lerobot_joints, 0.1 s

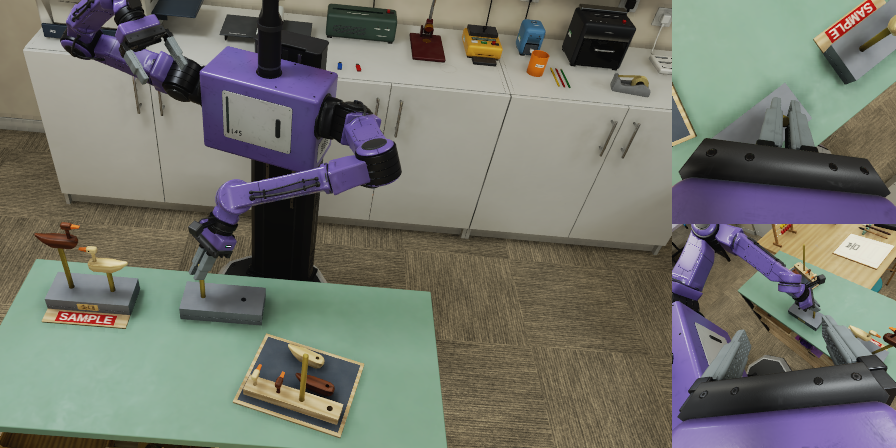R joints 149 78 92 124 116 88 -25, 311 -153 1283, 34 73 -59, 90 -44 -2, 94. L joints 112 32 63 109 61 57 39, 542 33 912, 45 -26 -85, -50 -86 -1, 11. Torso joints 695. Base. Camera 1422 572 2015, -72 -18 -67, -32 94 9
{"right_j1.pos": 148.6, "right_j2.pos": 78.4, "right_j3.pos": 91.7, "right_j4.pos": 124.3, "right_j5.pos": 115.9, "right_j6.pos": 87.7, "right_j7.pos": -24.6, "right_grip.pos": 100, "left_j1.pos": 111.8, "left_j2.pos": 31.9, "left_j3.pos": 63.2, "left_j4.pos": 109.3, "left_j5.pos": 61.1, "left_j6.pos": 57.4, "left_j7.pos": 39.2, "left_grip.pos": 12, "t1.pos": 695.3, "forward.pos": 0.0, "left.pos": 0.0, "turn_left.pos": 0.0}

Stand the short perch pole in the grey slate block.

{"right_j1.pos": 148.6, "right_j2.pos": 78.4, "right_j3.pos": 91.7, "right_j4.pos": 124.3, "right_j5.pos": 115.9, "right_j6.pos": 87.7, "right_j7.pos": -24.6, "right_grip.pos": 100, "left_j1.pos": 110.8, "left_j2.pos": 31.5, "left_j3.pos": 62.7, "left_j4.pos": 108.9, "left_j5.pos": 60.0, "left_j6.pos": 56.7, "left_j7.pos": 40.1, "left_grip.pos": 0, "t1.pos": 695.3, "forward.pos": 0.0, "left.pos": 0.0, "turn_left.pos": 0.0}
